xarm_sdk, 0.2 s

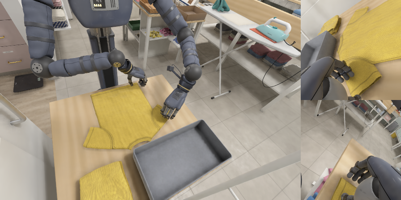R 329 77 829, 0 0 -100, -1 100 0, 36, tips 15 22 124, 21 72 125, 4 73 125, -12 73 122, -28 75 109. L 563 151 828, 0 0 -100, -43 90 0, 42, tips 15 -18 124, 21 -75 125, 4 -76 125, -12 -76 122, -28 -78 109. Base. Camera 849 -160 1389, -52 36 -77, 44 89 12
right.set_servo_cartesian([328.9, 77.4, 828.7, -180.0, 0.0, -179.6])
right.set_gripper_position(316)
right.move_thumb(14.8, 21.7, 124.2)
right.move_index(21.0, 72.1, 125.4)
right.move_middle(4.1, 72.7, 124.8)
right.move_ring(-12.3, 72.8, 121.8)
right.move_little(-27.7, 75.0, 109.1)
left.set_servo_cartesian([563.1, 151.2, 828.1, 179.8, -0.2, -154.8])
left.set_gripper_position(374)
left.move_thumb(14.7, -18.3, 124.2)
left.move_index(20.9, -75.3, 125.5)
left.move_middle(4.2, -75.7, 125.3)
left.move_ring(-12.3, -76.1, 121.7)
left.move_little(-27.5, -78.0, 109.0)
base.move(0.0, 0.0, 0.0)

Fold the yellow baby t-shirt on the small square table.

right.set_servo_cartesian([329.0, 76.3, 825.3, -180.0, 0.0, -179.7])
right.set_gripper_position(319)
right.move_thumb(14.7, 21.4, 124.3)
right.move_index(20.9, 72.3, 125.5)
right.move_middle(4.1, 72.8, 124.8)
right.move_ring(-12.4, 73.2, 121.8)
right.move_little(-27.6, 75.5, 109.1)
left.set_servo_cartesian([563.3, 150.6, 823.7, 179.8, -0.2, -154.8])
left.set_gripper_position(377)
left.move_thumb(14.8, -17.9, 124.3)
left.move_index(20.9, -75.5, 125.0)
left.move_middle(4.2, -75.7, 124.9)
left.move_ring(-12.4, -76.4, 121.7)
left.move_little(-27.5, -78.3, 109.0)
